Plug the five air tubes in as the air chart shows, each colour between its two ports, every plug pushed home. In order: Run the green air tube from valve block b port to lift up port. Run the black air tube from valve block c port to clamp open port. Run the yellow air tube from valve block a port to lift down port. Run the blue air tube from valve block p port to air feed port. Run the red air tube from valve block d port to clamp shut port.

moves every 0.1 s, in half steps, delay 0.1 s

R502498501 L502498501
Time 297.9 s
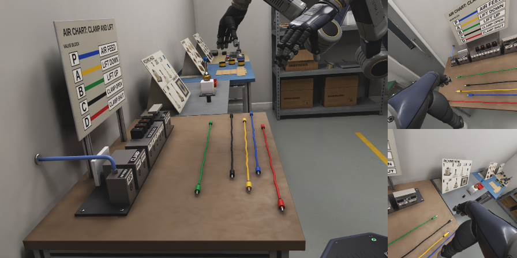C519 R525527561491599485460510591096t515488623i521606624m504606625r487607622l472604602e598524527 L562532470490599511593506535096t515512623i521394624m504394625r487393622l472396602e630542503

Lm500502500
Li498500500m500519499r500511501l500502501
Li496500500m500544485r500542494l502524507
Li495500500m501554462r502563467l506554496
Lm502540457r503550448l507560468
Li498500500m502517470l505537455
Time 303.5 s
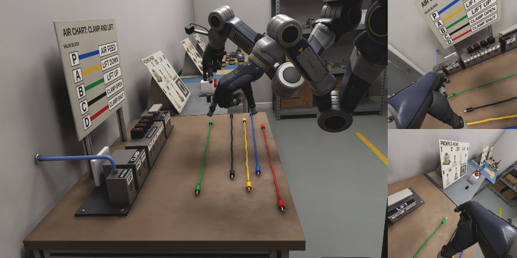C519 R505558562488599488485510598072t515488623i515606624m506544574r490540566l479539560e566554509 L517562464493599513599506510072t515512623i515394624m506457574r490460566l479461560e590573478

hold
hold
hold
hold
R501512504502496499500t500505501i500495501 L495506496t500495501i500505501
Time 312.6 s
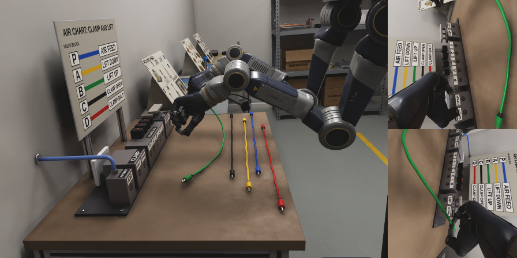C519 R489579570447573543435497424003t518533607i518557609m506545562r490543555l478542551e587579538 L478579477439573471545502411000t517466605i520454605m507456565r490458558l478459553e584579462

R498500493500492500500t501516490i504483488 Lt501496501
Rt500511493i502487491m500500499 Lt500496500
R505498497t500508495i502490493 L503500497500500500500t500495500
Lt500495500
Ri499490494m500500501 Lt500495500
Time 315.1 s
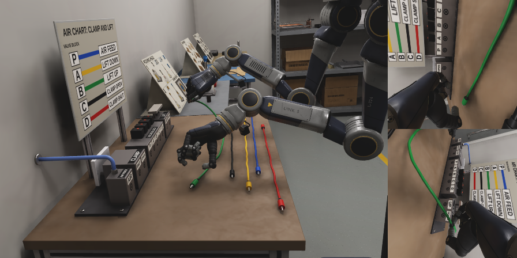C519 R488579569445573541438497422003t517533607i518557609m506545563r490543555l478542551e587579538 L489598455467570437591505458029t516483607i516423608m507456575r490460566l479461560e600584453

L504506495
L503504497
hold
hold
L499508496t501499500i500502500
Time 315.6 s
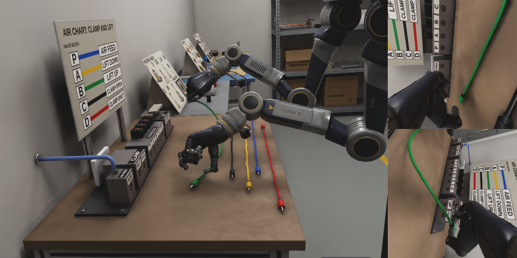C519 R488579569445573541438497422003t517533607i518557609m506545563r490543555l478542551e587579538 L489600454467570437591505459029t516483607i516423608m507456575r490460566l479461560e601585452

L498518491t501495500i500505500
L497524489
L497526489500498500500t501496500i501505500
L498524491t500498500i500505500
L500522494t500498500i500505500
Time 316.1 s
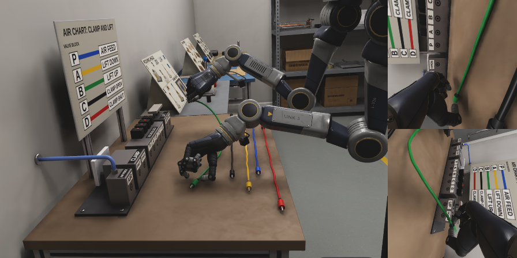C519 R488579569445573541438497422003t517533607i518557609m506545563r490543555l478542551e587579538 L488606452468570437591505459020t517478607i517430608m507456575r490460566l479461560e601585451

L500514494i501505500
L499508496t501497500i501505500
Lt501497500i501505500
L501504498t501496500i500505500
Lt502496500i500505500
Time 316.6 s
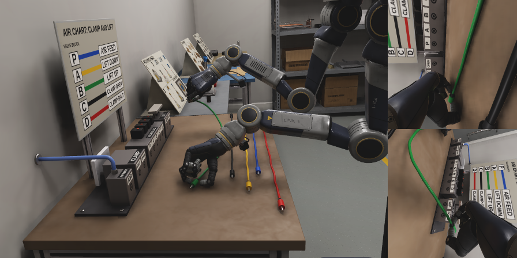C519 R488579569445573541438497422003t517533607i518557609m506545563r490543555l478542551e587579538 L488608451468570437591505459012t516474606i518438608m507456575r490460566l479461560e601585451

Lt502496500i500505500
Lt502496500i501505500
Lt502496500i501505500
Rt500507496i502489493 Lt501496500i500505500
Lt501498501i500501500
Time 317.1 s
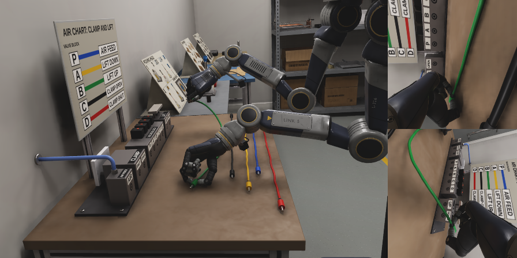C519 R488579569445573541438497422003t517533607i518557609m506545563r490543555l478542551e587579538 L488608451467570437591506459004t517468606i518443608m507456575r490460566l479461560e601585451

Lt501494497i501506496m500500498r500499499l500500499
Lt502488494i503512492m500500497r500500497l501500497
Lt503483490i504518488m500500497
Lt503484491m500500497r500500497l501499497
Lt503482490i504519488m500500497r500500497l501500497
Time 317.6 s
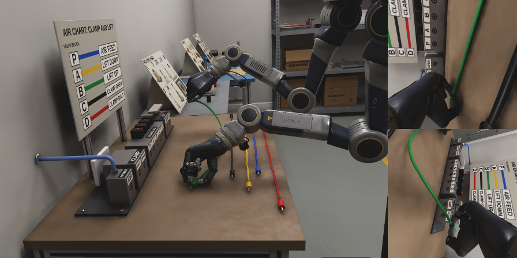C519 R488579569445573541438497422003t517533607i518557609m506545563r490543555l478542551e587579538 L488608451467570437591506459002t517466606i518442608m507456571r490460563l479460556e601585451

Lm500500497r500500497l500500498
Lm500500497r500500497l500500498
hold
L503504497m500500497r500499497l500499498
R499496496500496500500 L503492497
R497496495500494500500 L502476499m500500497r500499498l500499498
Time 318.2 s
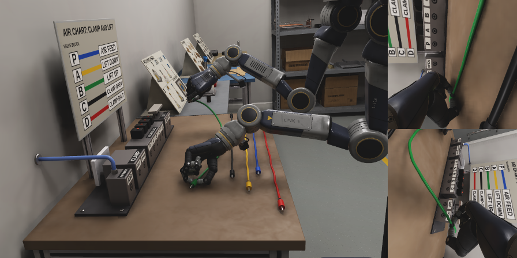C519 R488579569445573540439497421003t517533607i518557609m506545563r490543555l478542551e586579539 L488607451468570437591505459002t517466606i519443608m507456566r490459558l479460553e601585451

R497496497500488500500 L502450501t502484491i503518488m500500497r500499498e492494521
R496498499500484500500 L501430502t502488493i503514491l500499498
R496498501498482499500 L501414504500506500500t501493496i501510494m500499498r500499499
R496498499498482499500 L497406503500512500500i502510494r499499499l500499499
R495498496500482500500 L492418506501520498500r499498499
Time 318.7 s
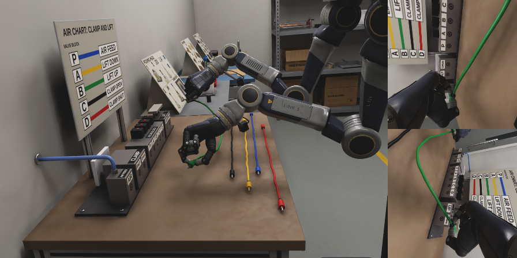C519 R486578569440573531451497413003t517533607i518557609m506545563r490543555l478542551e582577541 L487588452465570438589506455003t518467607i518443609m507455562r490458556l478458550e597583457

R496498493501480498500 L487438511501528498500
R497500489499480498500 L485460519501534498500t501491495i502511493r500499500
R496502484498482499500 L486478527501536498500t501489494i502513492m500500501l500500501
R496504478500482500500 L488490536501536498500t501488493i502514491
R493502471500482500500 L487498540501536498500t501486492i502516490
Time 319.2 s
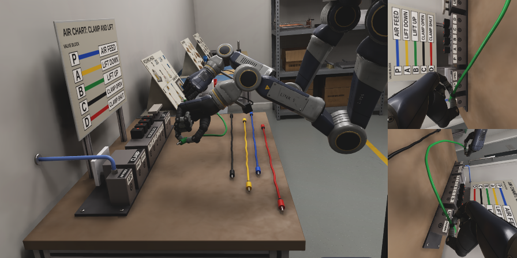C519 R484579565436574520467497406003t517533607i518557609m506545563r490543555l478542551e578575543 L482578459449572452571504430003t518467607i519443609m507455563r490457556l478458551e590581460

R491506464498482499500 L487500546501536498500t501484490i503518488
R488510459499482498500 L488500553501536498500t502482489i504519486e480492511
R485512456501484498500 L490502559501536498500e479490515
R484512458500486500500 L491500564502536499500
R485514465500486500500 L490502568502536499500
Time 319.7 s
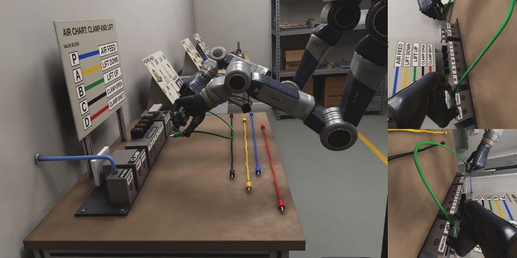C519 R480582554434575509482497402003t517533607i518557609m506545563r490543555l478542551e576573543 L478579475437573472543503410003t517467607i518443609m507455563r490457556l478458551e585579462

R487516473500488500500 L491504572501536498500
R488516482498490499500 L492506575501536498500
R489516489499492502500 L490508580502536499500
R491514495499496502500 L490512580502536499500
R495510496500498500500 L491516576501536498500e468476520
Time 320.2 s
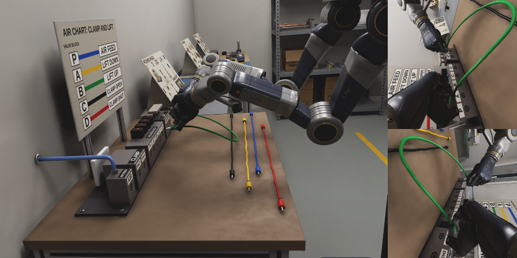C519 R476587549434575503491496400003t517533607i518557609m506545563r490543555l478542551e574572543 L475581498433574495510503401003t517467607i518443609m507455563r490457556l478458551e577575465

R497506497 L491520564501534498500e466476518
R498506499 L489522549502530499500e466478509
L490522528502522499500
R501502498 L492518514502514499500
L495514505500508500500t501484490i504518488l501500500
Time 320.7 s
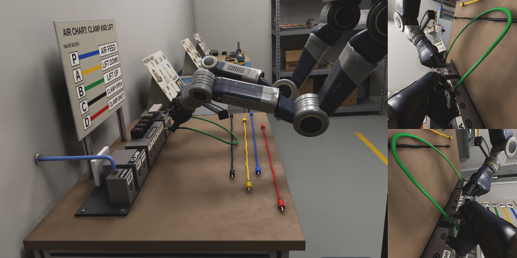C519 R475589549434575503492497400003t517533607i518557609m506545563r490543555l478542551e574572543 L471587511435575512486504401003t518467607i518443609m507455563r490457556l478458551e570570467

L499510502t501488493i503514491m500500499r500500499l501500499
L500504500t500492496i502510494
R501500498
L501498498
Lt500492495l500500501
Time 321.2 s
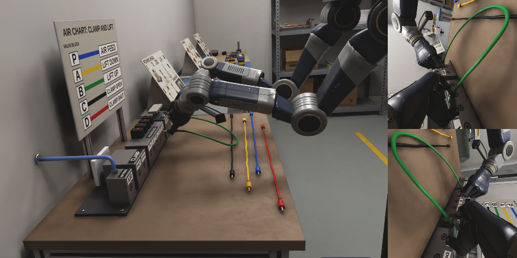C519 R475589549434575503491496400003t517533607i518557609m506545563r490543555l478542551e573571543 L471589511435575512485503401003t517467607i518443609m507455562r490457555l478458550e569570467

hold
hold
hold
hold
R502500501 L502502499
R502504501 L501504498
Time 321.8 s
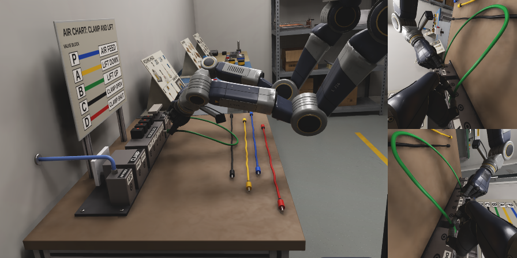C519 R475589549434575503492497400003t517533607i518557609m506545563r490543555l478542551e573571543 L471589511435575512485503401003t517467607i518443609m507455562r490457555l478458551e569570467

R499510502 L499512498
R499518504 L495520496
R496524505 L493526494
R495526505 L491526493501498502500
R493522504501500498500 L491524495
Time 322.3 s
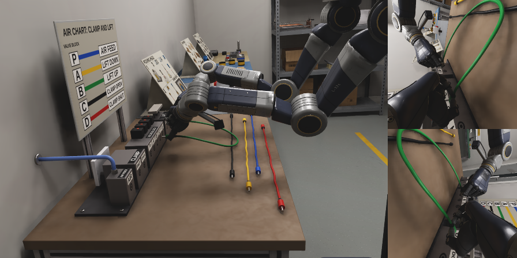C519 R474595550434575503491496400003t517533607i518557609m506545563r490543555l478542551e574572544 L468595510435575512486504401003t517467607i518443609m507455562r490457555l478458551e569570466

R495518505 L492518498
R495510503500502500500 L492510498499500502500
R496504501 L494506498
R498500499 L496500499
hold
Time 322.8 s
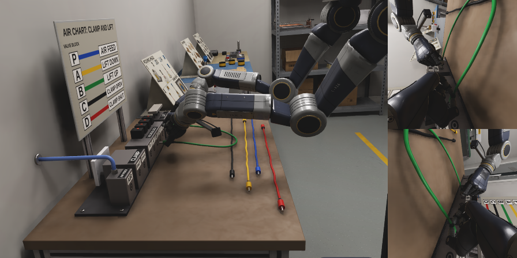C519 R472598551434575503491496400003t517533607i518557609m506545563r490543555l478542551e572571545 L466598510434574512486503401003t517467607i518443609m507455562r490457555l478458551e568569466

hold
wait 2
R501500498
L501498498502498501500
R499498498 L499498498
R496498499 L498498499
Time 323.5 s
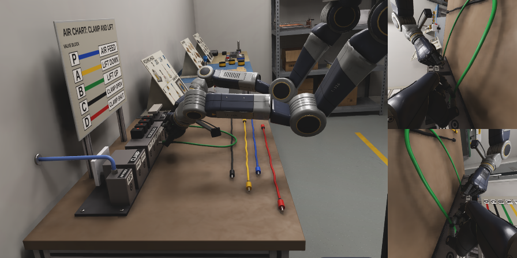C519 R471598551434575503491496401003t517533607i518557609m506545563r490543555l478542551e572570545 L466598510434574512486504401003t517467607i518443609m507455562r490457555l478458551e568569466

R494498498 L496498499499500502500
R496498499 L496498499
R496498499 L496498499
L498498499
hold
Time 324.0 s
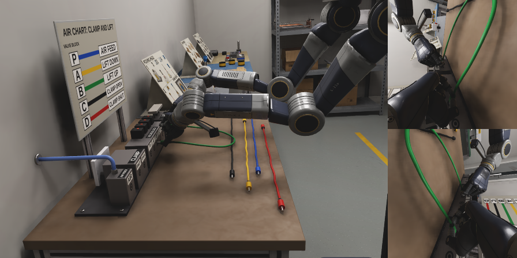C519 R470598551434575503491496401003t517533607i518557609m506545563r490543555l478542551e571569545 L464598510433573512486503401003t517467607i518443609m507455562r490457555l478458551e567569466

R501498498
hold
hold
hold
R498498499 L498500499
hold
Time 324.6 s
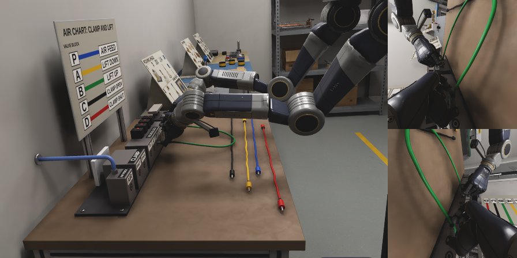C519 R470598551434575503491496401003t517533607i518557609m506545563r490543555l478542551e571569545 L464598510433573512486503401003t517467607i518443609m507455562r490457555l478458551e567568466

R496498501t499510495i502487492 L496498499
R491500502t500512494i503485491 L492498498t500491495i503512492m500500501r500500501
R489500501t500513492i501485490 L488498497t500489494i503514491
R488498499t501515491i499484489 L484498498t500487492i503516489
R485496502t502517490i502481487 L484498498t501485491i504517488
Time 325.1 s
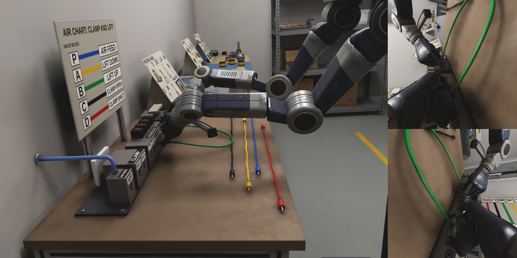C519 R468598552435576503491496400003t516533606i519557609m506545563r490543555l478542551e569568546 L462598510433573512486503401003t517467607i519443608m507455563r490457556l478458551e565567466

R482496503i503480486 L483498495t501483490i504519487
R480498505 L480498497t501482490
R478498506501502502500t502518489 L478498496i504519487
R479498507 L477498494
R481496507 L481496495
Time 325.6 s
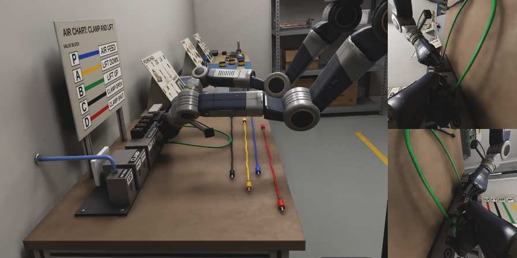C519 R467598552435576503491497400003t518534606i519557609m506545563r490543555l478542551e567566547 L461598510434574512485503401003t518467606i519443608m507455563r490457556l478458551e562565466

R481496507 L479496494
hold
R481498507 Lt502482489
hold
hold
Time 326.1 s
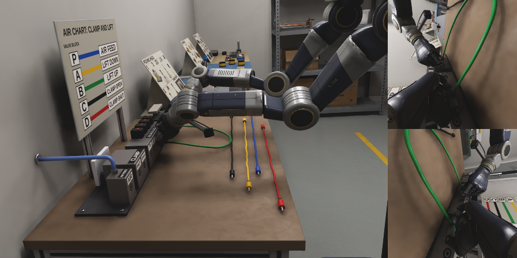C519 R466598552435576503491497400003t519534606i519558609m506545563r490543555l478542551e567566547 L461598510433574512485503401003t519467606i519443608m507455563r490457556l478458551e562565466

R488498505 L487498494
R495498503 L495498496
R502498499 L503498497
R507498496 L509498498
R510498494 L511500497
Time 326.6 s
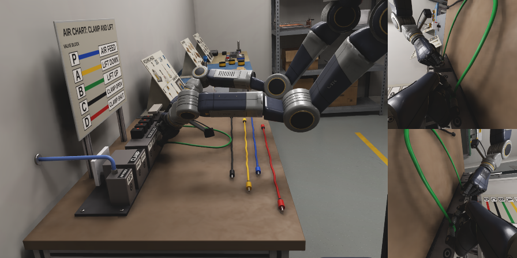C519 R466598552434575504490497401003t518534606i519557609m506545563r490543555l478542551e569568546 L461598510433573512486503401003t519467606i518443609m507455563r490457556l478458551e564566466

R512498495 L513500497t500484490i504517488
Rt502514492i503484489 Lt501483489i504518487
R510498494t503515491 Lt501482489i504519486
Rt503516490i504482487 L511498499
Rt503518488i504480485 Li504519486
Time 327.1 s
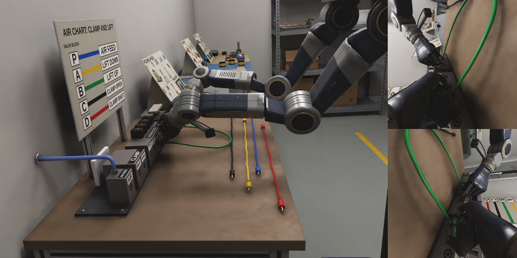C519 R467598552434575504490497401003t517534607i518557610m506545563r490543555l478542551e570568546 L461598510433573512487503401003t518466607i519443609m507455563r490457556l478458551e565567466

hold
Rt502513493i503485490 Lt502487493i503514491
R505498497t500504498i500496498 L506498500t501496498i501505498
R503498497t500499500i499501500 L502498501t501501500i501499500
Rt500497500i499503500 Lt500503500i500498499
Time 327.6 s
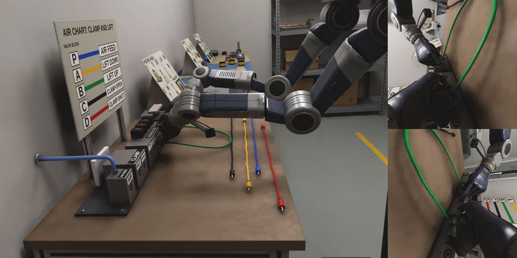C519 R467598552434575504490497401003t517533607i518558610m506545563r490543555l478542551e569568546 L461598510433573512487503401003t517467607i519442609m507455563r490457556l478458551e564567466

R503496497t500496500i499504499 L504496499t500504500i500496499
R514490495t500496500i499505499 L515490498t500505500i500495499
R526480495t499489500i498513499m500499505r500499502l500499501e512510487 L528482495t499511500i499487500m500501505r500500503l500500503e519510507
R536462497500504500500t498486502i498516499m500499506r500498506l501498505 L535462495500494500500t498513501i498484499m500502507r500502506l501502505
R539448500500510500500t498490500m500500506r500498504l501498507 L536448491500486500500t498510500m500502508r500501504l501502506
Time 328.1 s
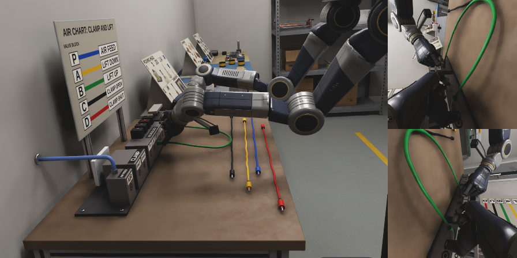C519 R472594551434575505489497401022t516521608i516572609m506544567r490542558l478541552e572570543 L466594510433573511488504401022t516479607i518429608m507456567r490458559l478459554e569569467

R544456512500522500500m500500506r500498506l501498505 L540456482500476500500t499504500m499500506r500502505l500501503
R547472525499532502500t500499499m500499505r500499505l500500503 L540472474500468500500t500501499i499498500l500500502
R546484529501536502500t501500499m500499504l500500502 L540484469500464500500m500499502r500502503l500500502
R543492531502538501500r500500502 L538492467500462500500r500500502
R543498533500538500500r500500501 L538498467499462502500m500500501r500500502
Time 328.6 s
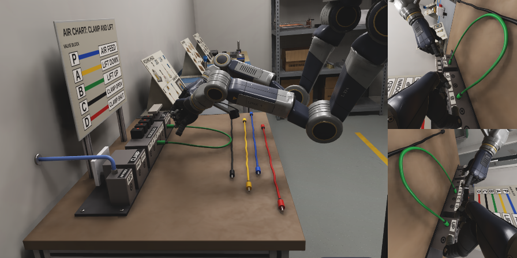C519 R484586558437574524461497408029t516517607i516578608m506543574r490540565l478540559e585578540 L477586502433573491518504402029t516483607i516422608m506456574r490460565l478460559e582577465

R545498533499538502500r500500501l500499501 L538498467499462502500l501501501
R543498533501538502500 L538498467500462500500
R543498533502536501500 L537498464500462500500
R543498533502536501500 L537500464500462500500
R543498533502538501500 L536498466500464500500e533508494
